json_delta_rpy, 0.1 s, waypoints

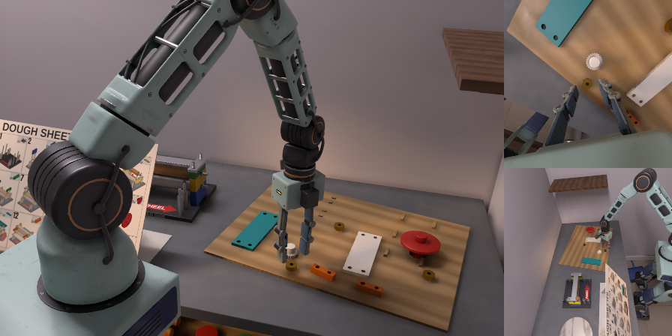R 476 -131 864, 0 1 -100, 86 -52 0, 48. Base. Camera -392 -474 1509, 80 41 -44, 47 -88 2

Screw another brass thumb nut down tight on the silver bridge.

{"arm": {"position": {"x": 0.0, "y": 0.0, "z": -24.0}, "rotation": {"roll": 0.2, "pitch": 0.5, "yaw": -1.5}}, "base": {"forward": -0.5, "left": 0.5, "turn_left": 0.0}}
